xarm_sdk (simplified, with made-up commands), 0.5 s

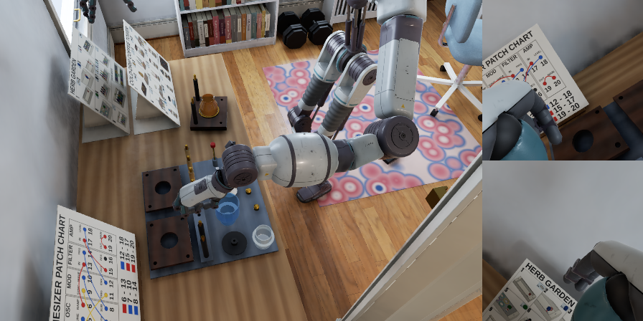R 817 -219 463, 0 0 -100, 100 0 0, 119, tips 21 -14 152, 30 130 154, 6 130 155. L 782 461 188, 3 -1 -100, -98 17 -3, 14, tips 24 -34 133, 26 -83 135, 9 -54 93. Base. Camera 881 1011 1162, -24 -55 -80, -91 41 -1
right.set_servo_cartesian([816.7, -218.6, 462.7, 180.0, 0.2, 90.0])
right.set_gripper_position(850)
right.move_thumb(21.3, -13.6, 151.9)
right.move_index(29.9, 129.6, 153.6)
right.move_middle(5.7, 130.3, 154.5)
left.set_servo_cartesian([782.3, 461.4, 187.8, -178.1, -0.5, -100.0])
left.set_gripper_position(101)
left.move_thumb(24.3, -34.1, 132.9)
left.move_index(25.7, -83.0, 135.3)
left.move_middle(8.6, -54.3, 92.9)
base.move(0.0, 0.0, 0.0)

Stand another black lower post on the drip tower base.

right.set_servo_cartesian([816.9, -218.9, 462.4, 180.0, 0.2, 90.1])
right.move_thumb(21.2, -13.5, 151.9)
right.move_index(30.0, 129.5, 153.6)
right.move_middle(5.7, 130.2, 154.5)
left.set_servo_cartesian([791.8, 488.2, 175.2, -177.9, 0.1, -99.1])
left.set_gripper_position(102)
left.move_thumb(23.9, -34.1, 133.7)
left.move_middle(8.6, -54.5, 92.8)
